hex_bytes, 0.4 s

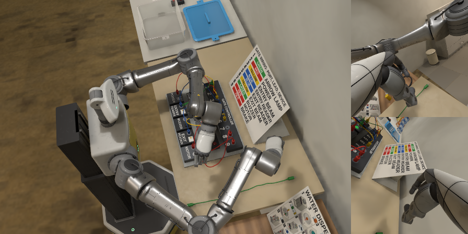R 270 1368 692, 36 92 14, 12 -20 97, 18, tips 16 27 122, 17 75 124, 7 47 80, -11 44 71. L -76 1355 663, -23 95 -22, 16 26 95, 18, tips 16 -27 122, 17 -75 124, 7 -47 80, -11 -43 72. Base. Camera 2399, -10 83 55, 99 13 0

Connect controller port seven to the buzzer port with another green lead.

73565EB6779D574630D478008008008008008008008008008008008007C856EBAE7BAA605A5D37800800800800800800800800800800800800800800800
